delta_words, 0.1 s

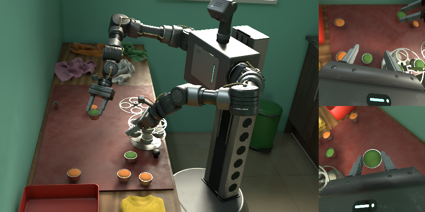R -225 942 1542, -26 71 -66, -93 -1 36, 51. L -44 898 1361, -68 71 20, 28 0 96, 73. Base. Camera 1083, 4 50 86, 100 -8 0

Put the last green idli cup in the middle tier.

R right 58 up 19 near 15 ccw 8 close 8 L right 0 B500500500
